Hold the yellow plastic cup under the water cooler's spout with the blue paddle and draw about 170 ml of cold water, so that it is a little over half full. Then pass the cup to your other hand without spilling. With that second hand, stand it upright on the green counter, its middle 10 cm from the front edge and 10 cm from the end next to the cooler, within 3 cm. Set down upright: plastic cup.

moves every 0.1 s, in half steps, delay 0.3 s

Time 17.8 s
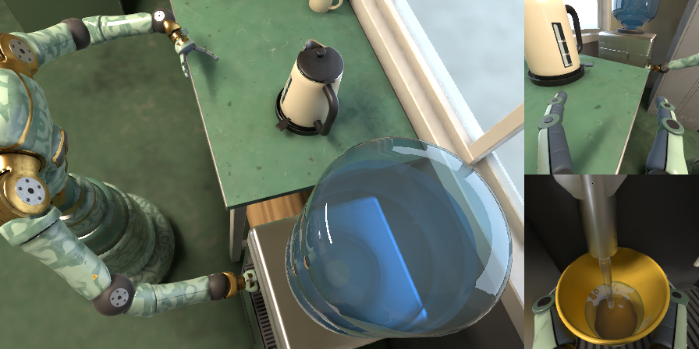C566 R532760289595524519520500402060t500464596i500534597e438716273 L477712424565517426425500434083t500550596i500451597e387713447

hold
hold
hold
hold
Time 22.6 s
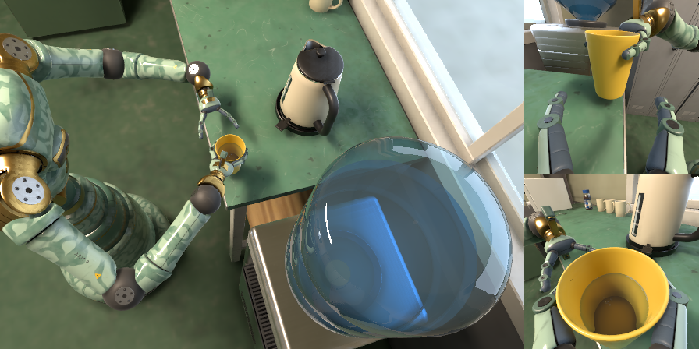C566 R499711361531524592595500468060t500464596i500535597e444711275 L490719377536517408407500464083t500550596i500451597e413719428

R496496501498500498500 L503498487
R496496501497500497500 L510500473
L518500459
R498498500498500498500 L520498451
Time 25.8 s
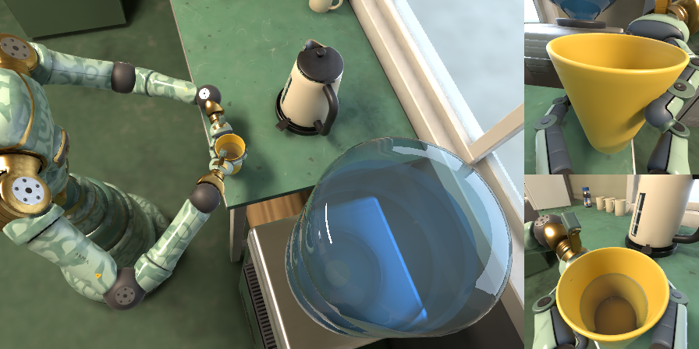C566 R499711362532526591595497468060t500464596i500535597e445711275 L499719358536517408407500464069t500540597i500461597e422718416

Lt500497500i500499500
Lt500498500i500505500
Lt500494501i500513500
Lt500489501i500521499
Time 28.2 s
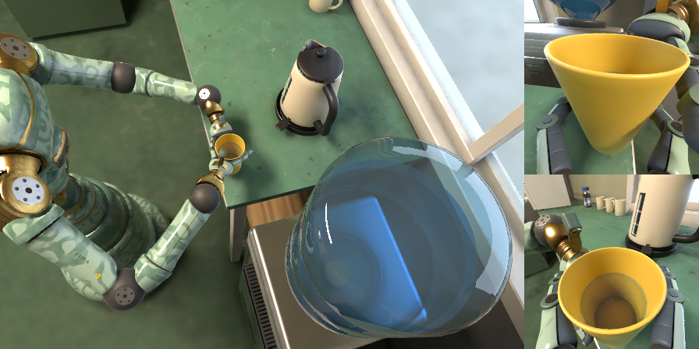C566 R499711361532526591595497468083t500449596i500550597e444711275 L499719358536518408407500464059t500536596i500466597e422718416

R495498495i500501500
R494498493
R495498495
R496498499t500499500
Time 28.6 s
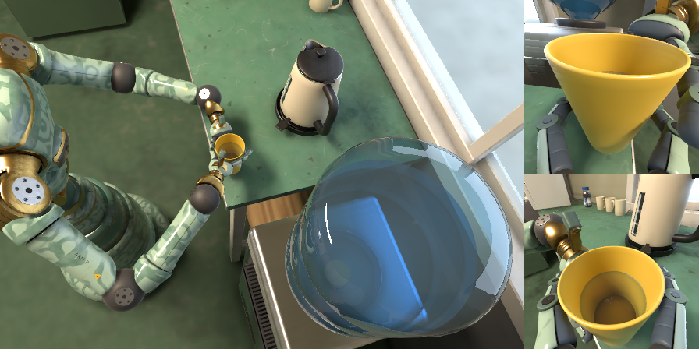C566 R499711361532526591595497468083t500451596i500548597e444711275 L499719358536517408407500464059t500536596i500466597e422718416

hold
hold
R490496484
R484496465
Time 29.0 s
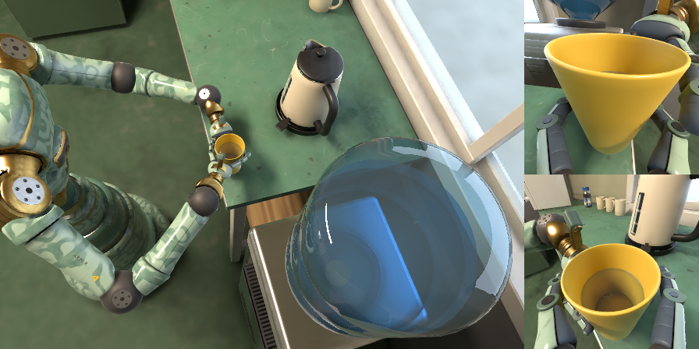C566 R499711360532526591595497468083t500451596i500549597e444711274 L499719358536517408407500464059t500536596i500466597e422718416

R479494449
R474494440 L498498500
R476494440 L505498503502494500500
R478494446 L513498505502488500500
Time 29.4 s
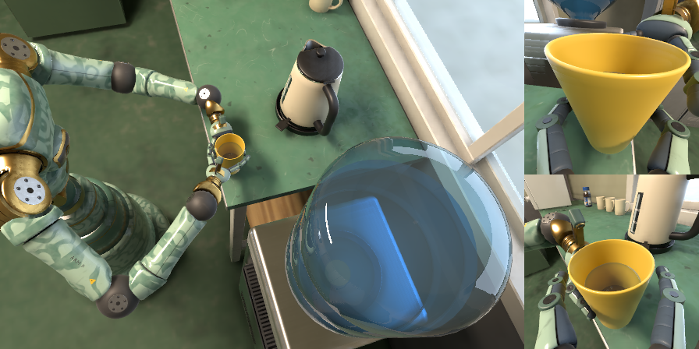C566 R497711356532526591595497468083t500450596i500549597e441710270 L499719358536517408407500464059t500536596i500466597e422718416

R483496461 L525500509502480500500
R488498474 L530500508502476500500
R491498488 L531500510502474502500
L528500508502476502500
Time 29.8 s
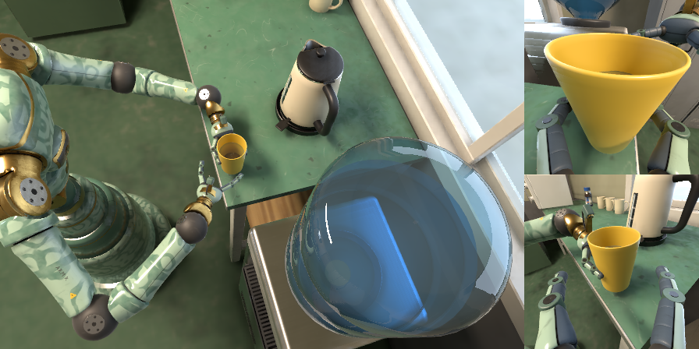C566 R493710343532526591595497468083t500450596i500549597e433705260 L500720359540518410409500460059t500536596i500466597e423718416

L526502508502478500500
L522502507500480500500
L520508506500482500500
L515514505502486500500
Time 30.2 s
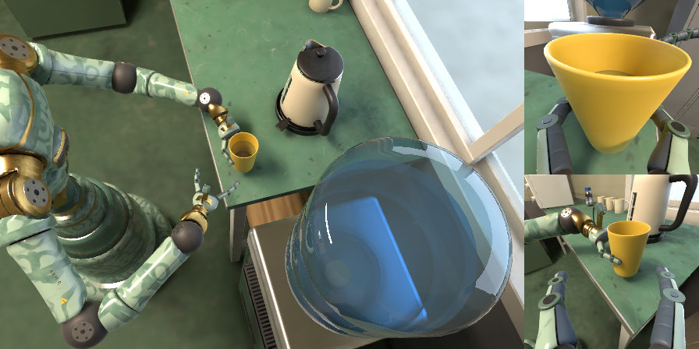C566 R491710339532526591595497468083t500450596i500549597e431704258 L508720360555520419417500444059t500536596i500466597e424717415

L511516504502490500500
L505518503500492502500
L500516502
L498512502
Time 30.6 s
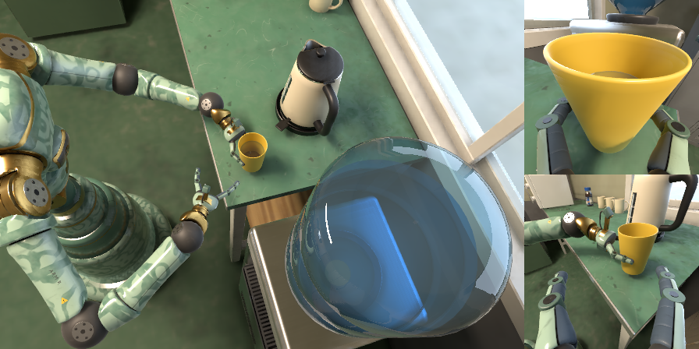C566 R491710339532526591595497468083t500450596i500549597e431704258 L513723362566521427426501433059t500536596i500466597e425717413

L498506500
hold
R498498500
hold
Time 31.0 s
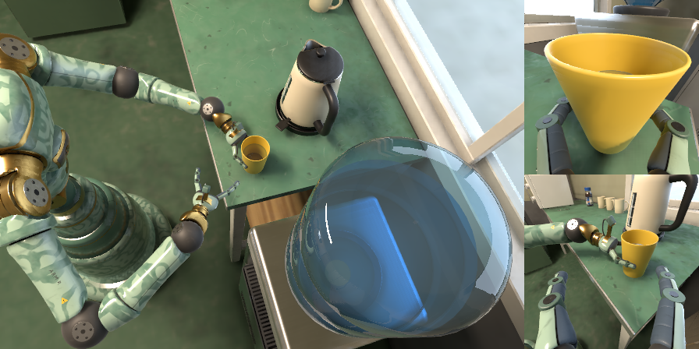C566 R491710339532526591595497468083t500450596i500549597e431704258 L515727362568522430428500431059t500536596i500466597e425718411

Lt500491500i500515499
Lt500497500i500505500
Lt500501500i500499500
Lt500503500i500497500
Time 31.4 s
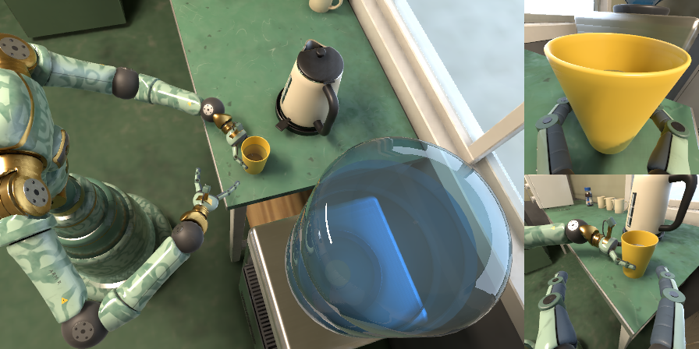C566 R491710339532526591595497468083t500450596i500549597e431704258 L515727362568522430428500431059t500536596i500466597e425718411

Lt500505500i500496500
Lt500513500i500486500
Li500488500
Lt500507500
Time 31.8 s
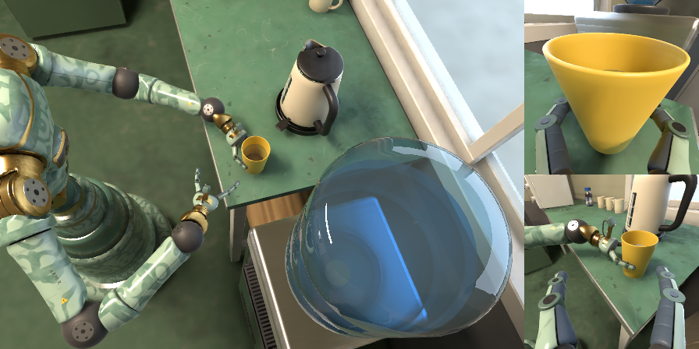C566 R491710339532526591595497468083t500450596i500549597e431704258 L515727362568522430428500431063t500537596i500463597e425718411

hold
hold
hold
hold
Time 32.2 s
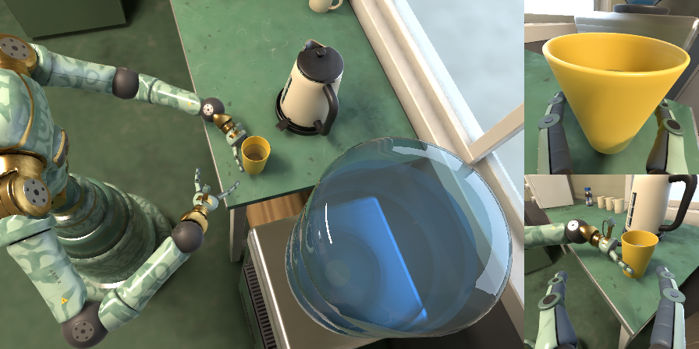C566 R491710339532526591595497468083t500450596i500549597e431704258 L515727362568522430428500431083t500550596i500451597e425718411

L495498503
hold
L493496504
L484494512
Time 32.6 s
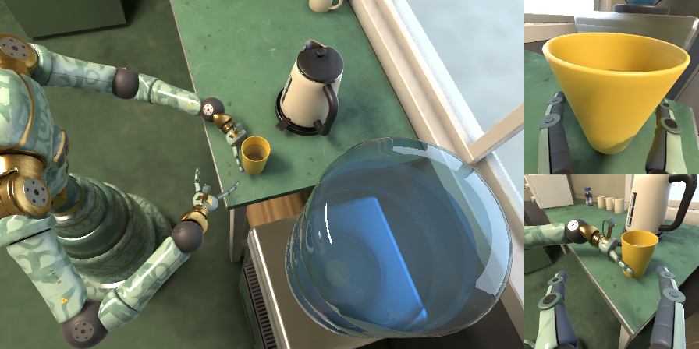C566 R491710339532526591595497468083t500450596i500549597e431704258 L515727362568522430428500431083t500550597i500450597e425718411

L475492524
L462490539
L450488550
L443480556
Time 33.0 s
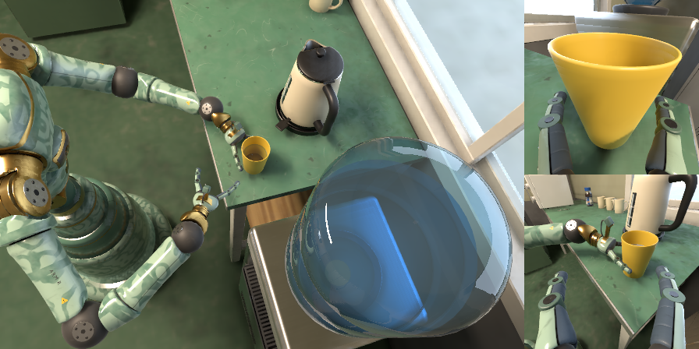C566 R491710339532526591595497468083t500450596i500549597e431704258 L513727363568522430428500431083t500550597i500450597e424718413

L443470556
L449466548
L458468540
L468474530
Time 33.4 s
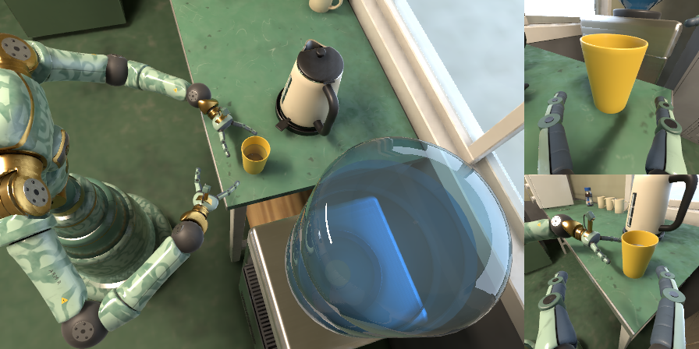C566 R491710339532526591595497468083t500450596i500549597e431704258 L504724373568522430428500430083t500550597i500450597e415720425

L478482519
L488490511
hold
hold
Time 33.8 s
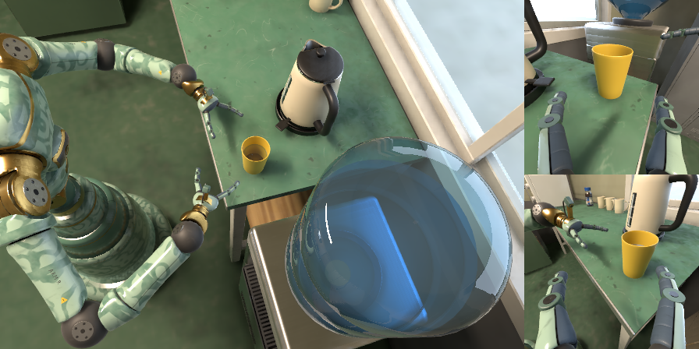C566 R491710339532526591595497468083t500450596i500549597e431704258 L495718382568522430428500431083t500550597i500450597e407718435

hold
hold
hold
hold
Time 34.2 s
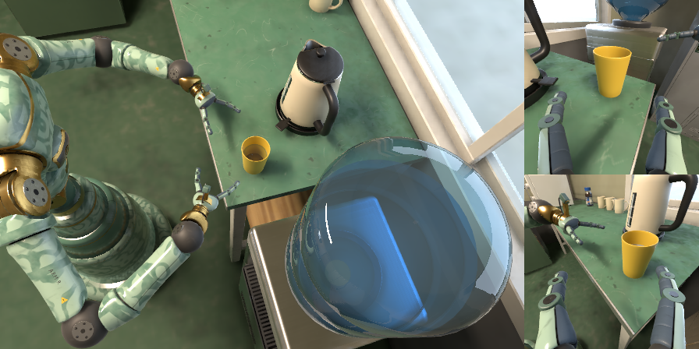C566 R491710339532526591595497468083t500450596i500549597e431704258 L494717384568522430428500431083t500550597i500450597e406717436

hold
hold
hold
hold
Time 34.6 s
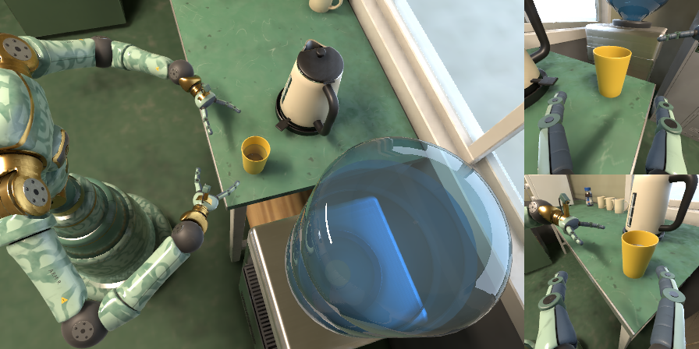C566 R491710339532526591595497468083t500450596i500549597e431704258 L494717384568522430428500431083t500550597i500450597e406717436

hold
hold
hold
hold
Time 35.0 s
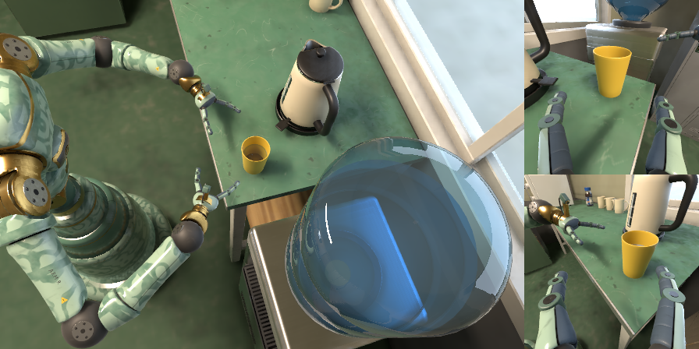C566 R491710339532526591595497468083t500450596i500549597e431704258 L494717384568522430428500431083t500550597i500450597e406717436

hold
hold
hold
hold
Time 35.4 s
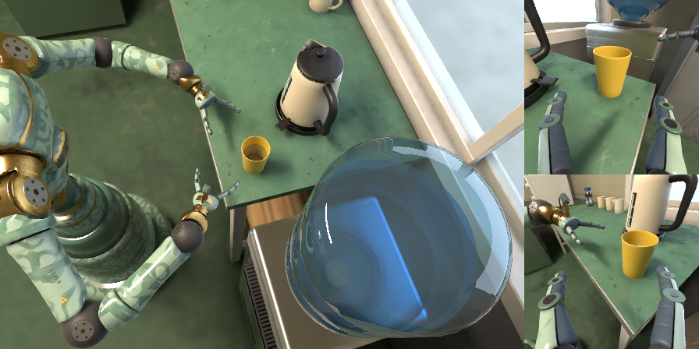C566 R491710339532526591595497468083t500450596i500549597e431704258 L494717384568522430428500431083t500550597i500450597e406717436

done
